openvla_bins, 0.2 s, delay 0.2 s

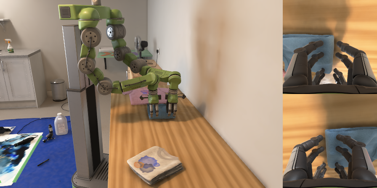R 86 133 1532, 6 91 40, -6 -40 92, 33, tips 18 -25 146, 18 25 147, -18 24 147, -18 -25 146. L 203 130 1537, -5 92 39, 6 40 -92, 34, tips 18 25 147, 18 -25 146, -18 -25 147, -18 25 147. Base. Camera 688, -1 -94 -34

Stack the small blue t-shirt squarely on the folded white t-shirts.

128 134 130 128 128 128 67 128 128 128 128 128 128 128 128 128 128 128 128 128 134 130 128 128 128 68 128 128 128 128 128 128 128 128 128 128 128 128 128 128 128
